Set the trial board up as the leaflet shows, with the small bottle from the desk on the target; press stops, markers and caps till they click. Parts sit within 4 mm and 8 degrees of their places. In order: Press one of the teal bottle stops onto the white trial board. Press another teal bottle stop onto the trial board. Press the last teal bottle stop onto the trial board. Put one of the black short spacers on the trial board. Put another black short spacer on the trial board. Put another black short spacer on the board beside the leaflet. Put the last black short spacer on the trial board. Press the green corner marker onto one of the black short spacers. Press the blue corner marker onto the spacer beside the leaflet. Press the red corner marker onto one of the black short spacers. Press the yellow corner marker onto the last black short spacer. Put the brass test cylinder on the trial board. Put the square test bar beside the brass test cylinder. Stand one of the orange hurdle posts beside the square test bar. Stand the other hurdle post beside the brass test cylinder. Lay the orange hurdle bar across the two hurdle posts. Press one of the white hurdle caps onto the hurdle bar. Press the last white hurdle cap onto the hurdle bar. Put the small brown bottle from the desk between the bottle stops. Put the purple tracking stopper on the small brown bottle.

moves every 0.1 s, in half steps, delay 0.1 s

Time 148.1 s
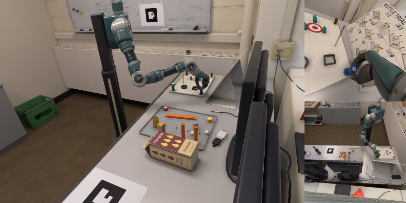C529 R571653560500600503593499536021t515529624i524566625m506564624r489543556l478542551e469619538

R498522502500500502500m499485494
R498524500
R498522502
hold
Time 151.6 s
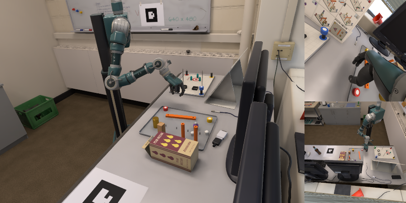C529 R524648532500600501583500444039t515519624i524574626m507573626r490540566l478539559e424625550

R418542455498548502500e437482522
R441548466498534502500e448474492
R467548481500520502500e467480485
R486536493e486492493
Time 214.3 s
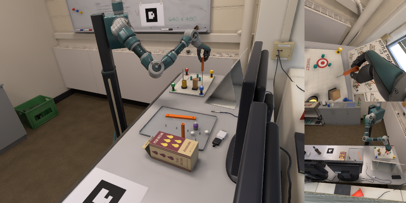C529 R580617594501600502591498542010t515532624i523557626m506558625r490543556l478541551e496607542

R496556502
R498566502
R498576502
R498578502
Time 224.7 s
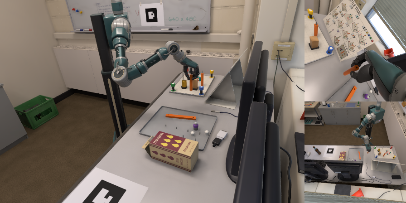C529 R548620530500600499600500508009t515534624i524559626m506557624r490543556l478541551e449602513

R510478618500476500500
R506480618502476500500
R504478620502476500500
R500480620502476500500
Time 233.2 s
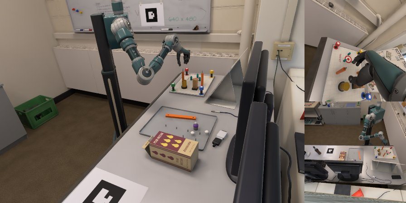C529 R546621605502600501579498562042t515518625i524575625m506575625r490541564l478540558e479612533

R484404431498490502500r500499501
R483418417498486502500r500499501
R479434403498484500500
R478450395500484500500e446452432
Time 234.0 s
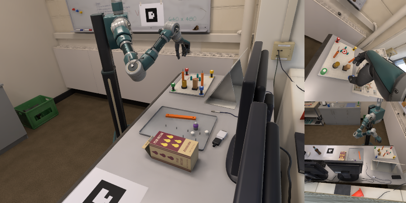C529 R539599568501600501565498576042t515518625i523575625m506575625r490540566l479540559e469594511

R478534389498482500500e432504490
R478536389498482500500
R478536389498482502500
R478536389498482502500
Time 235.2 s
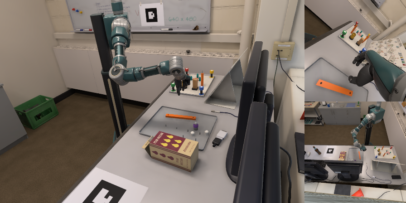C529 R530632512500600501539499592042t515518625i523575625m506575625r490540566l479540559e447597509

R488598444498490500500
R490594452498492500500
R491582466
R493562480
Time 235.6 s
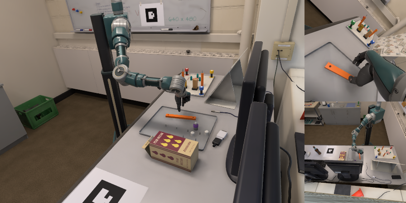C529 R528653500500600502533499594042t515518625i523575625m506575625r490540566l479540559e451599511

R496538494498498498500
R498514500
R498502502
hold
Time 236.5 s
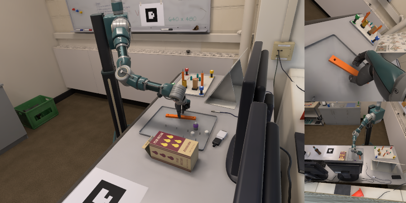C529 R527664497501600501531499595034t515522625i523572625m506572625r490540566l479540559e454601513

Rt500504500i500495500m500496500
R498502502t500505500i500495500m500496500
Rt500505500i500495500m500496500
Rt500505500i500495500m500496500
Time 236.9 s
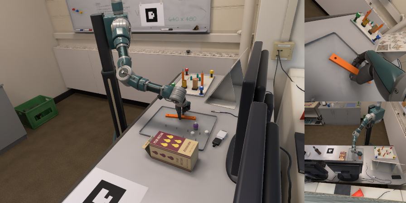C529 R527666497501600501532499595024t515527625i523566625m506568625r490540566l479540559e455601513

Rt500505500i500497500m500496500
Rt500500499i500500499m500496500
Rt500503499i500497499m500499500
Rt501509498i500494499m500498499r500500499
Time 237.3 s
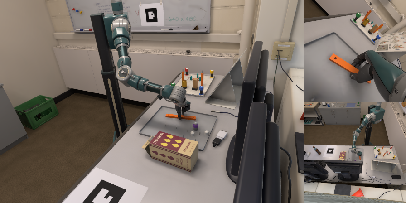C529 R527666497501600501532499595020t515529625i524564625m506564625r490540566l479540559e455601513

Rt501514496i499492498m500497498r500500497l500500497
Rt501515496i499492498m500495498l501500497
Rr500500497
Rr500500497l501501498
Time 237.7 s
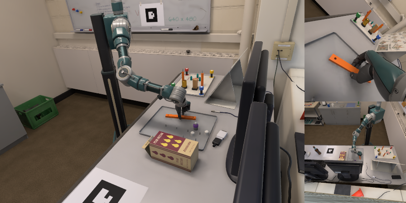C529 R527666497501600501532499595017t515531624i524563626m506564625r490540563l479540556e455601513

Rl500500498
Rt502514496r500500497l500500498
Rr500500497l500500498
R498486504
R500462510r500501498l500501498
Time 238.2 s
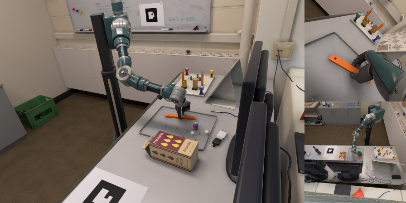C529 R527666497501600501532499595017t515531624i524563626m506564625r490540559l479540553e455601513

R507442528498502500500
R518434555
R527442583500504500500r499501499l500501499
R534450599502504500500
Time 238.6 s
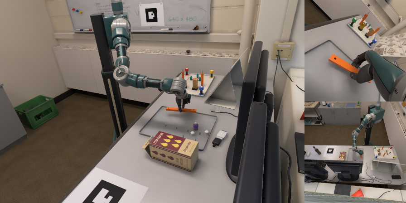C529 R530655504501600500532500595017t515531624i524563626m506564625r491541558l479541552e452601512

R536460609502504500500
R538462609500504500500r500501499
R536464611500506500500
R536462609
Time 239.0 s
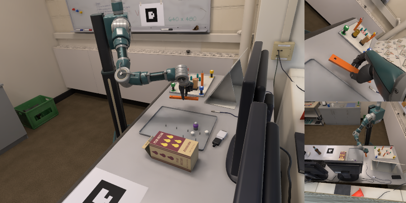C529 R536648523500600500535500594017t515531624i524563626m506564625r490542557l478542551e452604515

R536462609502504500500
R538462609502504498500
R538462611500506498500
R536462611
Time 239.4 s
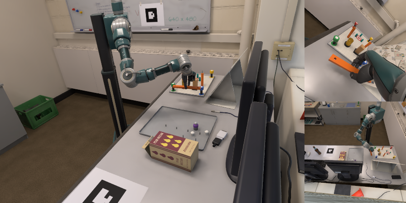C529 R544640547500600500538500592017t515531624i524563626m506564625r490542556l478542551e458607519

R536462609500504500500
R536462609502504500500e561518542
R536462609502506500500e564518548
R536464611e566514552
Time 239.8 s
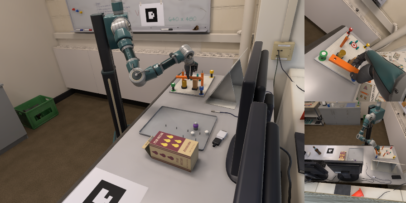C529 R551634566500600499541501591017t515531624i524563626m506564625r490542556l478542551e469610525

R536464609500504498500e568508554
R536462609500504498500e568506558
R532472603500504498500
R529490589500504500500
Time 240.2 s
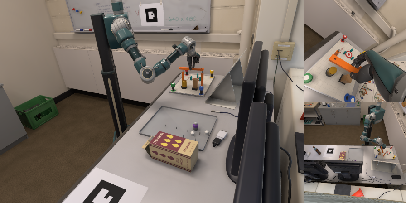C529 R559625590500600499544500590017t515531624i524563626m506564625r490542556l478542551e483612537

R520510565
R511526538t503514496i498491497m500494497r500501499
R503528518
hold
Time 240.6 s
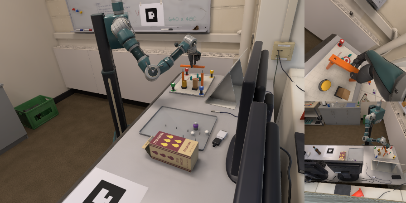C529 R563628602500600499545501589017t515531624i524563626m507564625r490543556l478542551e490613545

R498504502
hold
R498500500500500498500
hold
R498498502
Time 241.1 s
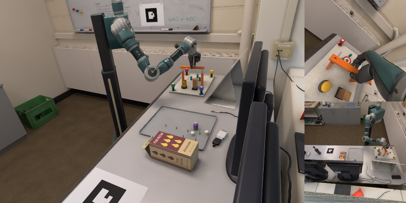C529 R563630602500600500545500589017t516531625i524563626m507563624r490543556l478542551e489614546

hold
hold
R500504502500500504500
R502510502500500508500
Ri499492498m499496499
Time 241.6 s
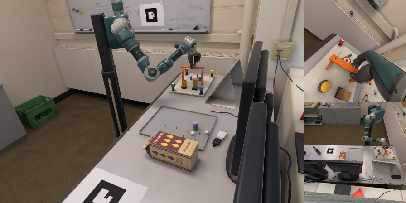C529 R563630602500600500545500589017t516531625i524563626m507563624r490543556l478542551e489614546

hold
R496498502
R496498500500500500500
hold
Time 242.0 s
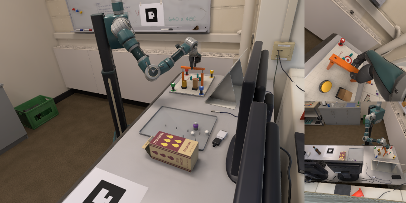C529 R564631602497600500545502589017t516531624i524563626m506564625r490543556l478542551e490614546

hold
R498500502502498498500
R496502500502498496500
R496504500
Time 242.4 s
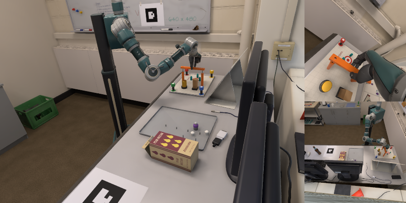C529 R564631602497600500544501590017t516531624i524563626m506564625r490543556l478542551e489614546

R498506500
R498508502
R498508502
R498504502
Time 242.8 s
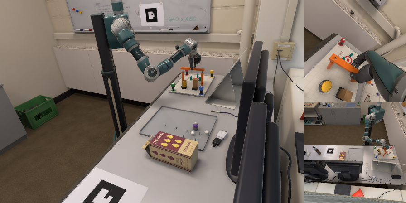C529 R563632602498600501544500590017t516531624i524563626m506564625r490543556l478542551e488615546

hold
Rt501513496i499491497m500495498
hold
R498500502
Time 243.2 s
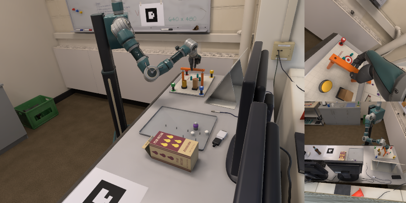C529 R563633602498600501544500590017t516531624i524563626m506564625r490543556l478542551e488615546

R498510502
R498520502
R498522502
R498518502
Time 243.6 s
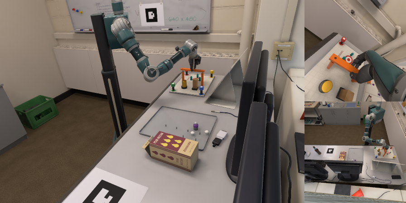C529 R563635602498600501544500590017t516531624i524563626m506564625r490543556l478542551e487615546

R498512502
R498510502
hold
hold
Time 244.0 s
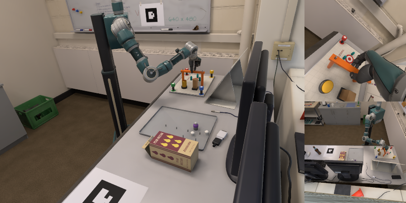C529 R564638602498600501544500590017t515531624i524563626m506563625r490543556l478542551e486616546

Rt501511497i499494498m500497499
Rt500504499i500498499m500499499
R498500502t500499500i500501500m500501500
Rt500499500i500501500m500501500
Rt500498500i500502500m500502500
R498496500t500498500i500502500m500503500
R496476498500502500500t500494500i500506500m500506500r500499501l500499501
R494454490500506498500t500493500i500507500m500507501r500499502l500500503
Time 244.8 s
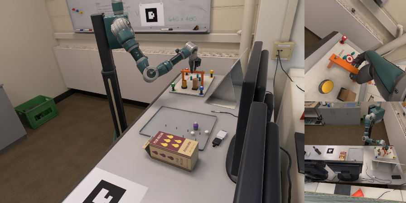C529 R564638602498600501544500590022t515528625i524565625m506565624r490543556l478542551e487616546

R491442470500518498500m500504501r500498506l500499504
R486446443500530500500r500499504l501497504e479496471
R483466417500544500500i499501500l501498505e457502462
R480488399498552500500r500498503e437506458
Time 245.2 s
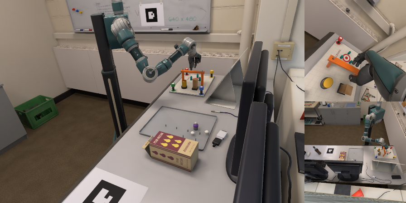C529 R563630598499600501551500586035t515522625i524572625m506572625r490541560l478541554e485615542

R476506391498558500500r500498503
R476512391498558500500m500501500r500499503l500500502
R478516393500558500500
R478516393498558500500r500501501
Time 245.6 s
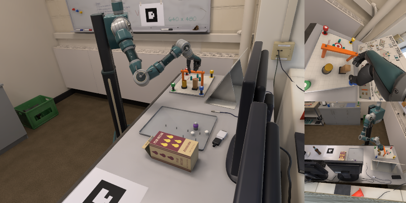C529 R559628575499600501581500558036t515521625i523572625m506572625r490539564l479539559e471616534

R478518391498558500500r500501501e436508490
R478516391498558500500r500501501e442510496
R476518391498558500500e448510500
R476516391498558500500r500500501e456508502
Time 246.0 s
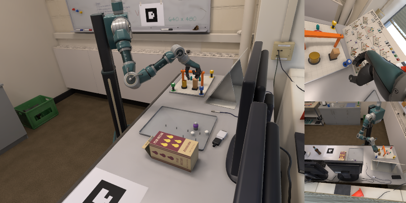C529 R555632553500600501598500521036t515521625i523572625m506573625r490540565l478539560e458617531

R478518391498558500500
R478518393498558500500
R478518393498558500500
R476516391498558500500
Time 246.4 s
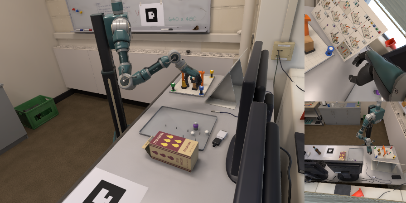C529 R551636530500600501598500481036t515521625i523572625m506573625r490540566l478539560e451619532

R478516391498558502500
R478518391498558502500
R478518393498558500500
R478516393498558500500
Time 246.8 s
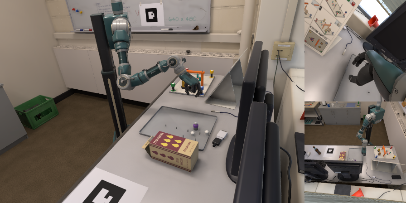C529 R547639508500600501583501444036t515521625i523572625m506573625r490540566l478539560e450620534

R478516393498558500500
R480516393498558502500
R480516393498558502500
R480516393498558500500
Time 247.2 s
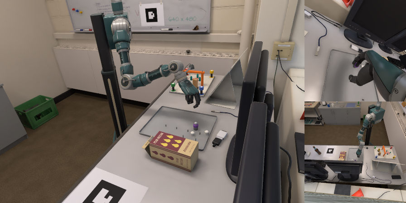C529 R542643486500600501555501416036t515521625i523572625m506573625r490540566l478539560e455620534

R478522395498556500500
R480532399498554500500
R483546415500546500500
R488558438500534500500
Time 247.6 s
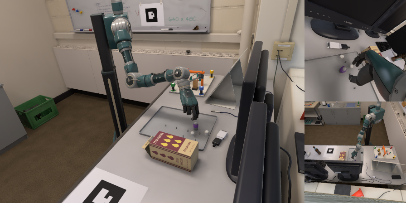C529 R539648465499600500519500402036t515521625i523572625m506573625r490540566l478539560e464617532

R493556466498520502500
R497544486498510502500
R500524498
hold
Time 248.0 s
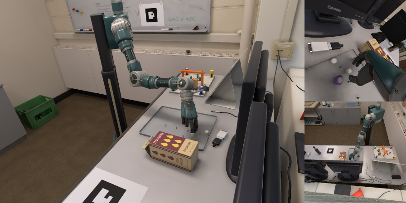C529 R537658456498600500501500400036t515521625i523572625m506573625r490540566l478539560e470614531

hold
hold
hold
R498512504500500498500t500504500i500497500m500497500
R498526504t500506500i500495500m500495500
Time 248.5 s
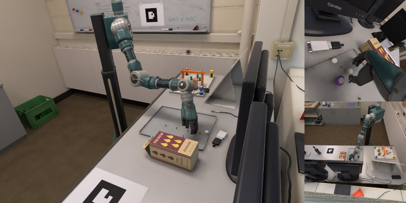C529 R537660455498600500501500400036t515521625i523572625m506573625r490540566l478539560e470614531

R498530504i500495500m500495500
R498520502t500505500i500495500m500495500
R498512502t500505500i500495500m500495500
Rt500505500i500495500m500495500
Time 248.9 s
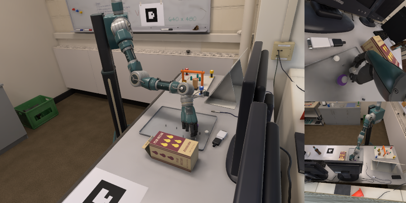C529 R537665456499600500501500400023t515528625i523566625m506566625r490540566l478539560e470615532

Rt500505500i500495500m500495500
Rt500505500i500495500m500495500
Rt500500499i500499500m500495500
Rm500494500
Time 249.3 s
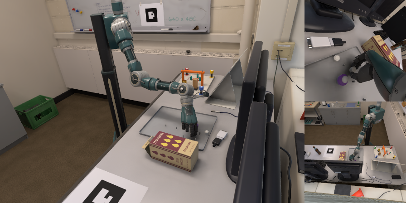C529 R537666456499600500501500400014t515532625i524562626m506561626r490540566l478539560e470615532

Rt500507498i500496499m500498499
Rt501515496i499493498m500497497r500500497l501500497
Rt501513498i499495499m500499498
Rt501512497i499494498m499496498r500500497
